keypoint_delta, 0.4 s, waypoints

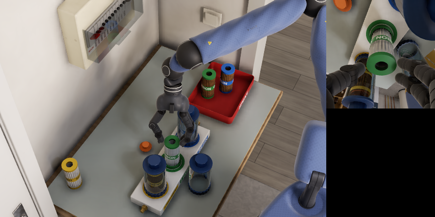R 10 1429 1037, -2 91 -42, 100 -1 -8, 54, tips 0 -39 176, 15 39 178, -15 38 178. Camera 2472, -1 77 63, 100 1 0

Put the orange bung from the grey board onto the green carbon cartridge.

R499472499496500501505500501t500499500i500501500m500501500
